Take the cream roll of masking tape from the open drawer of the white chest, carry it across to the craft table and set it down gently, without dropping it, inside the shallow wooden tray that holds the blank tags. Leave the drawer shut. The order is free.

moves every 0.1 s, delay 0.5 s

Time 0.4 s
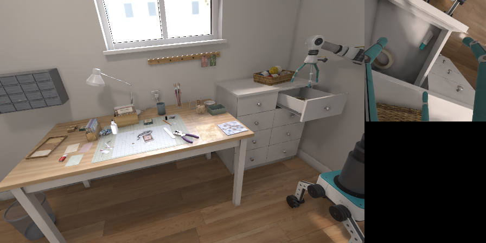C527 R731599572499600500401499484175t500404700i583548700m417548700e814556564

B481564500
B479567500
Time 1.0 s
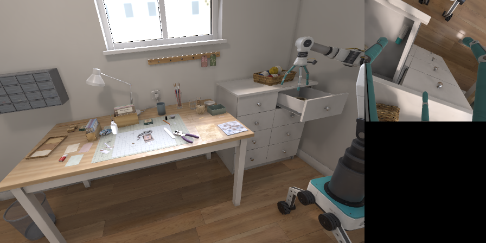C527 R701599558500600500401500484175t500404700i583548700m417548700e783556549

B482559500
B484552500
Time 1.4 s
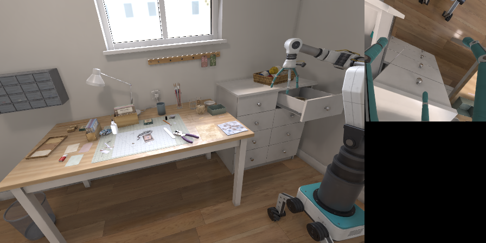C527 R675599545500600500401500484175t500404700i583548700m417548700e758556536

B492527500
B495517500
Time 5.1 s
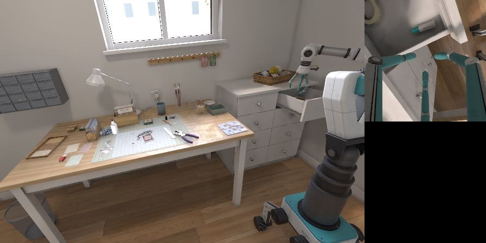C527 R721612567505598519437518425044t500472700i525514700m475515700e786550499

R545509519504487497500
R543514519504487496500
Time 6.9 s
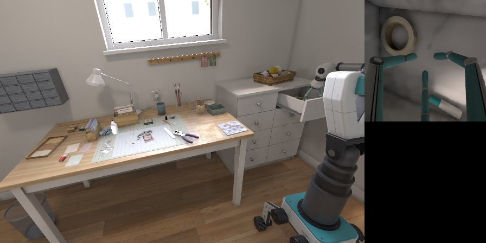C527 R763643595504593536489536407044t500472700i524514700m475514700e797563488

hold
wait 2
R500506507501500500500
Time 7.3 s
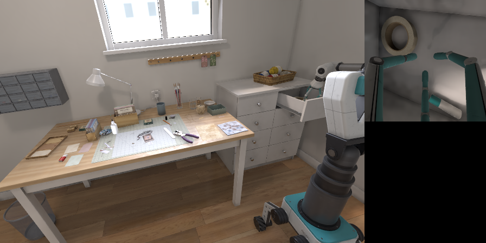C527 R763643595504593536489536407044t500472700i524514700m475514700e797563488

R502513515502500499500
R502518522503500499500
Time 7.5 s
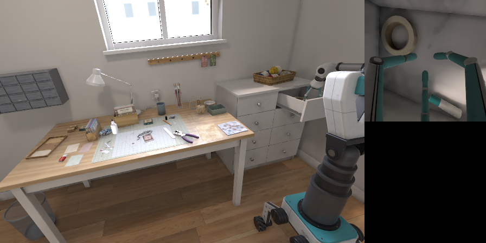C527 R763642595504593536489536407044t500472700i524514700m475514700e797562488

R503518525503500499500
R503513525
R503509523
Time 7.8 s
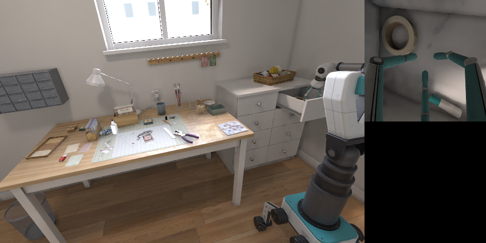C527 R763642595504593536489536407044t500472700i524514700m475514700e797563488

R502507521499500500500
R502507517496500501500
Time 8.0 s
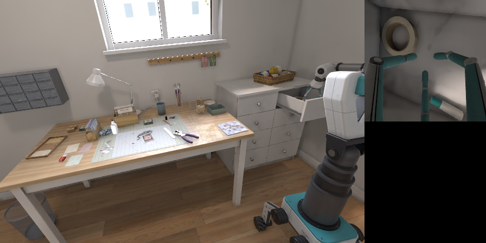C527 R763645598504593537489537408044t500472700i524514700m475514700e794564491

R502508512494500501500
R500507508494500501500
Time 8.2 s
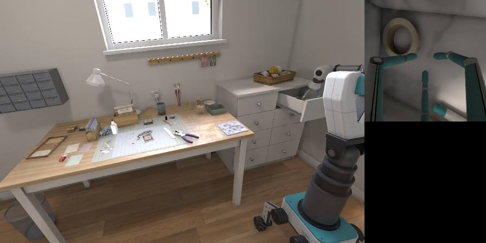C527 R764648603504592538489538408044t500472700i524514700m475514700e792566493

R500504503496500500500
R499501500498500500500
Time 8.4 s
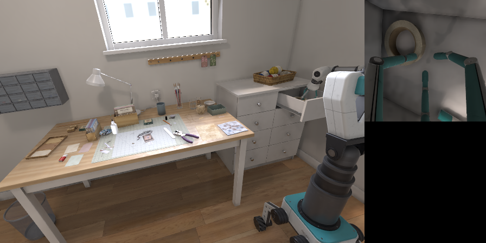C527 R764650607504592538489538408044t500472700i524514700m475514700e789567496

hold
hold
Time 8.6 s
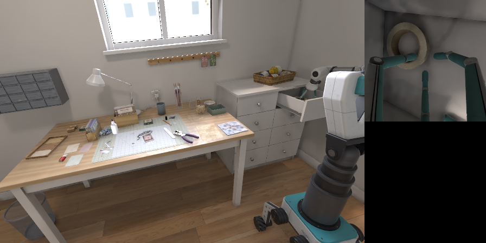C527 R765652610504594535489535407044t500472700i524514700m475514700e785568499

hold
Rt500504500i497498500m503498500
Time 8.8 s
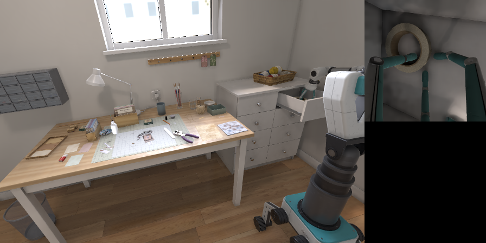C527 R765653611503595532489532406044t500472700i524514700m475514700e782569502

Rt500506500i495497500m505497500
Rt500506500i495497500m505497500
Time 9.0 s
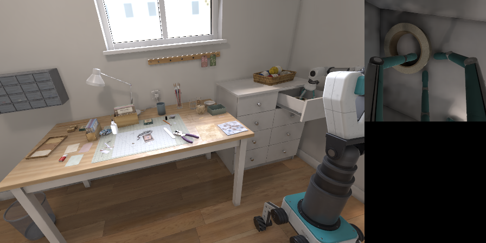C527 R765654611503595531489531406044t500472700i525514700m475514700e781569502

Rt500506500i495497500m505497500
Rt500506500i495497500m505497500
Rt500506500i495497500m505497500
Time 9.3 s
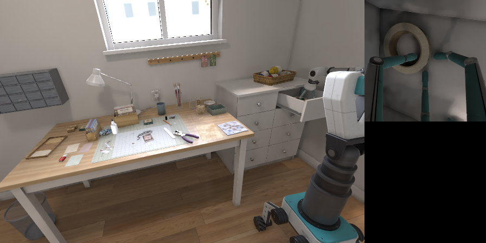C527 R764654611503595531489531406042t500473700i524514700m476514700e781569502

Rt500506500i495497500m505497500
Rt500501500i499500500m505497500
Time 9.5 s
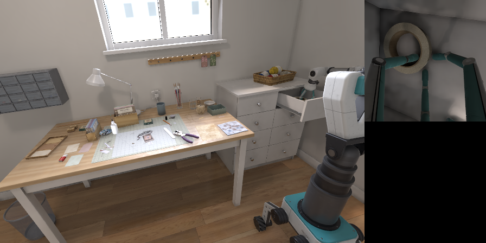C527 R764654611503595531489531406031t500479700i519511700m480511700e781569502

Rt500509497i489494496m511494496
Rt500525489i470482485m529483485
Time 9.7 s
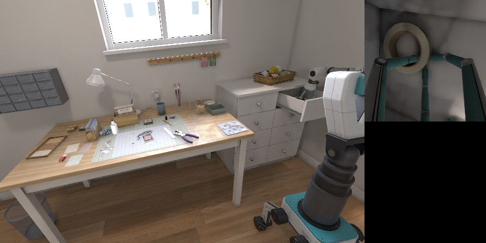C527 R764654611503595531489531406023t500483700i516509700m484509700e781569502

Rt500539480i456473473m544474472
R499498499t500543477i459470472m540470472
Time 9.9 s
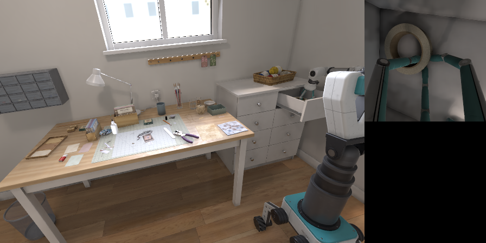C527 R765654611503595531489531406021t500484700i515509700m485508700e781569502

Rt500543478i467468475m530468477
Rt500540481i467467475m529467478
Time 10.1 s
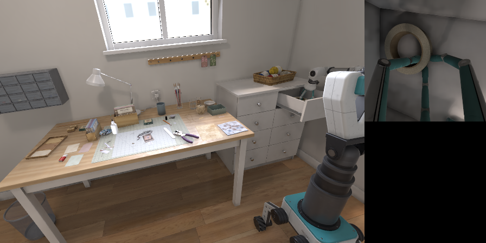C527 R765654611503595531489531406018t500484700i513508700m487508700e782569502

Rm528466478
Rt500540480i468467475m527466478
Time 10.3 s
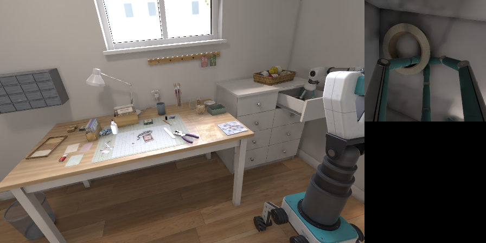C527 R765654611503595531489531406009t500486699i503509696m499509696e781569502

hold
Rt500541480i469467476m525466479
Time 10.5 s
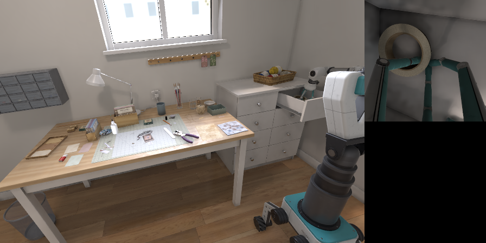C527 R765654611503595531489531406009t500486698i503509697m499509695e781569502

hold
R499494495i470467477m523465480
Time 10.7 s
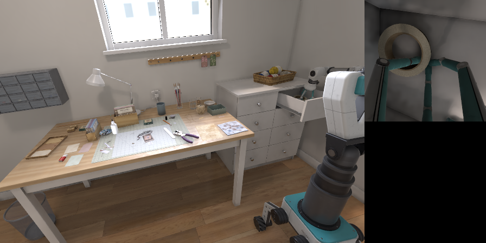C527 R765654611503595531489531406009t500486698i504509697m499509695e781569502

R498488489500501500500
R497480478499503501500i472466478m522465481
R496474465499506502500i473466478m521464481
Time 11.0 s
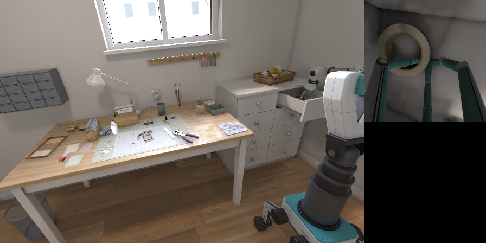C527 R765654611503595531489531406008t500485698i504508696m499508695e781569502

R495470454498509503500
R495469446497512504500t500543479i474466478m519464482
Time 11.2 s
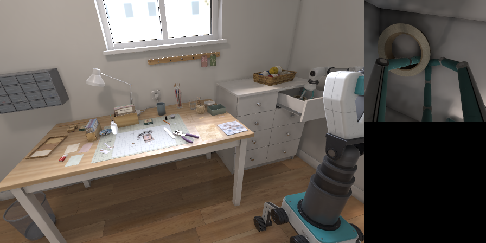C527 R764654611503595531489531406008t500485698i503508697m499508695e782569502

R495464444496514505500
R496457449496516507500i475466479m517464482
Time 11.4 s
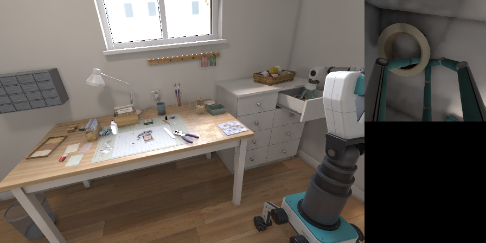C527 R764650607503595530487530406008t500485698i504507697m499508696e784567500

R498448458496518508500
R500440469496520509500i477465479m516464483e513482482
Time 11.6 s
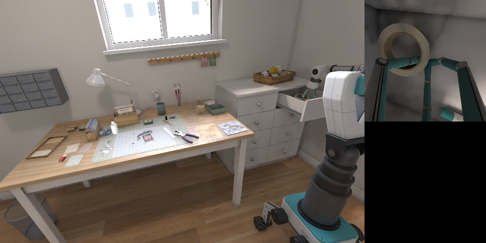C527 R764647602504595530483530406008t500484698i504507697m499507696e790565495

R501436476496521510500e509482487
R501436478496522510500i477465479m515465484e507483489
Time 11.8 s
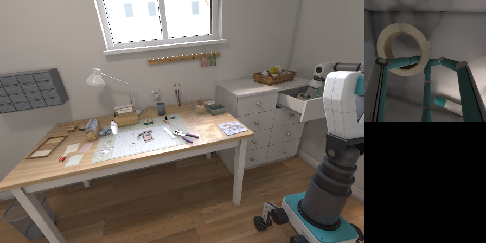C527 R764640590503596527473527408007t500484698i504506697m499507696e796563490

R499445471497522509500
R494459461497523507500
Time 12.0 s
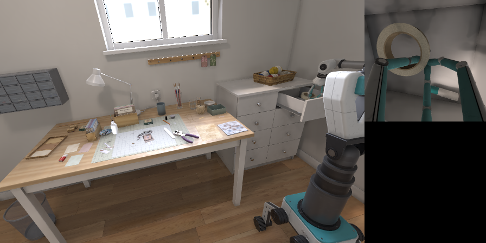C527 R764634584502597525465524410007t500484698i503506697m499507696e800560485

R489474450497523506500
R484487441496524505500
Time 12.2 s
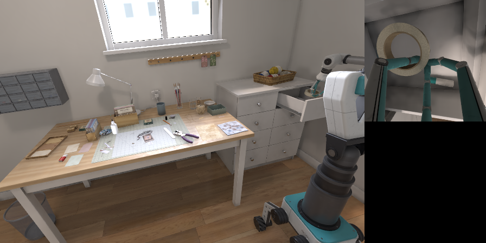C527 R764624580499597523453520414007t500483698i504506697m499506696e802557482

R482494437496524504500
R481498434496524504500
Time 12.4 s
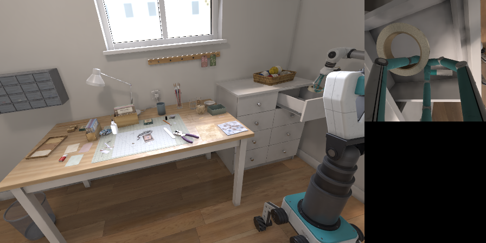C527 R764614576497598521441515421007t500483698i503506697m499506696e803554480

R481498434496524504500t500545478
R481498434497524504500
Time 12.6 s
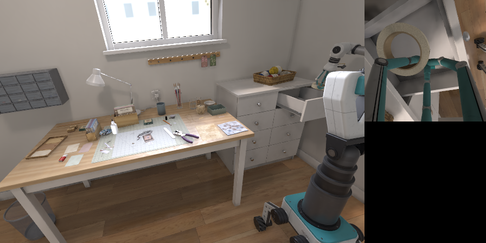C527 R763609568496598520430512429007t500483698i503506697m499506696e806553475

R481500436497524504500
R482504438496524504500
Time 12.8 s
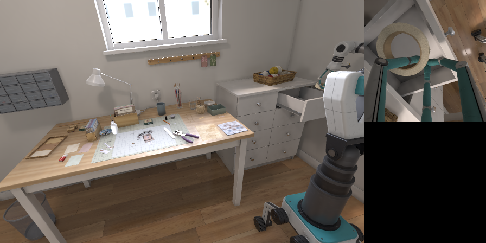C527 R760608555496598518419508442007t500483698i503506697m499506696e809554470

R484516449496524504500
R488532465497524504500
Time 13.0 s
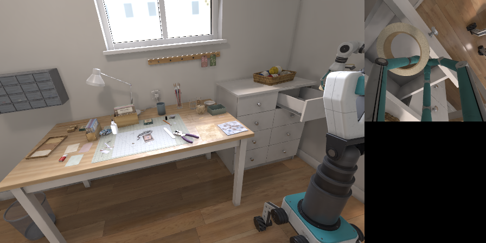C527 R758608547497598517413506451007t500483698i503506697m499506696e812554464

R492549482498523503500
R495559495498521503500m514466485
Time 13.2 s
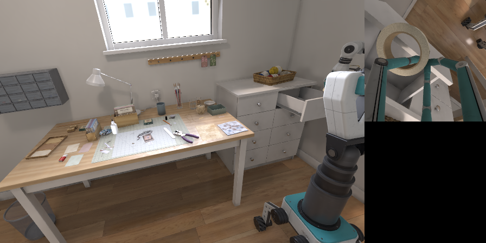C527 R755608533497599516406503467007t500483698i503506697m499506696e814554458

R497564502499520503500
R498565505499520503500
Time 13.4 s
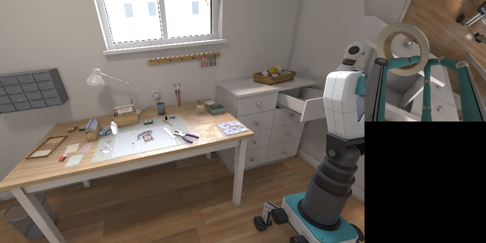C527 R753610526497599515403501477007t500483698i503506697m499506696e816555453

R498566506500520503500
R498566506500520503500
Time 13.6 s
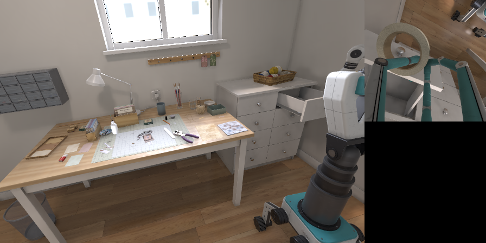C527 R752617522497599514400498490007t500483698i503506697m499506696e817555450

R498554504500516502500
R499532502
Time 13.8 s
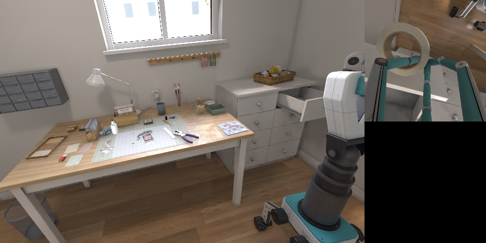C527 R751628522497599513400497502007t500483698i503506697m499506696e817556450

R499512500t501546477
hold
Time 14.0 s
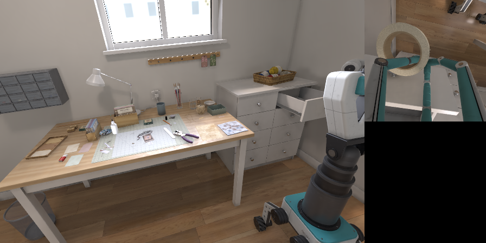C527 R751639523497599513401495514007t500483698i503506697m499506696e816558452

hold
hold
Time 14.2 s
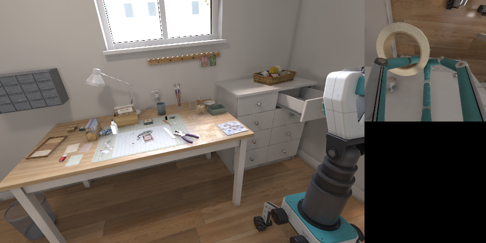C527 R751650524497599513403493525007t500483698i503506697m499506696e815560454

R498498505
R496498513
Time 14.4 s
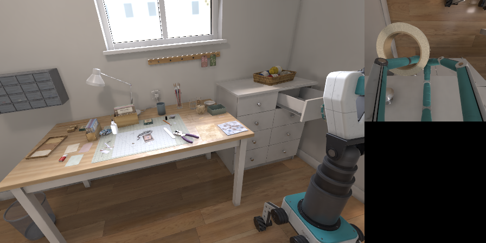C527 R751654525497599513404493528007t500483698i503506697m499506696e815560455

R494498524
R493498531t501546477m513466485
R492498538
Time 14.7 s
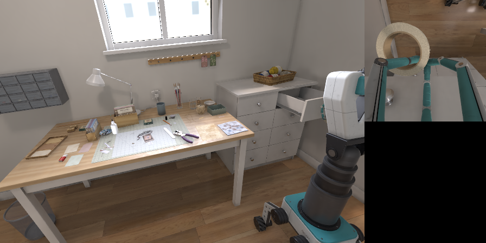C527 R751654525497599513404493528007t500483698i503506697m499506696e815560455

R491498543
R490498548
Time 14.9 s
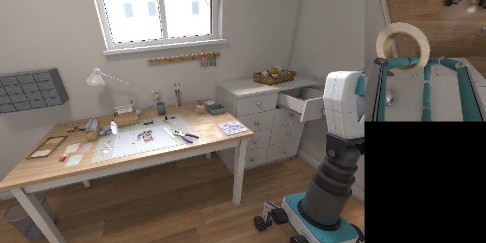C527 R750654526497599513404493528007t500483698i503506697m499506696e815561456

R489498550
R489498550t501547477m512467486
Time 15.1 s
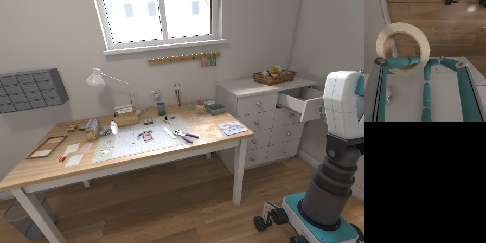C527 R750654530497599513404493528007t500483698i503506697m499506696e813562460

R489498549e478506538
R489498550e476505538
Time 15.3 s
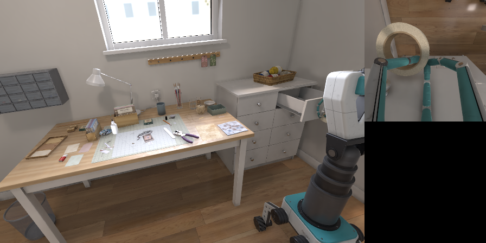C527 R748654535497599514404493528007t500482698i504505697m499505696e811563465

R490498549e475504537
R490498549
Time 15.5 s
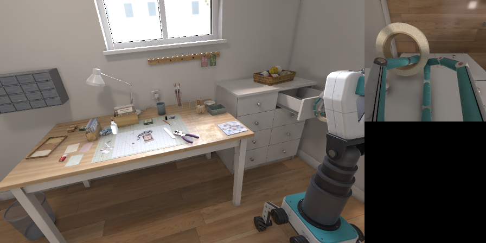C527 R746654544497599514404493528007t500482698i504505697m499505696e808565472

R490498549
R490498549
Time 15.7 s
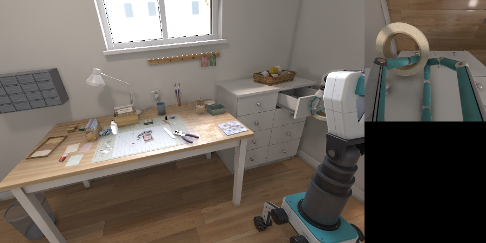C527 R744654552497599514404493528007t500482698i504505697m499505696e804566478

R490498549
R490498548
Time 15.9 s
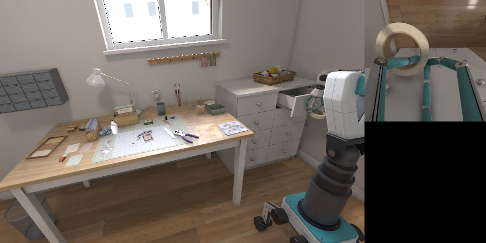C527 R742654562496599514404493528007t500482698i504505697m499505696e800567484

R490498546t501547476i476467479m511467486
R491498542500501499500
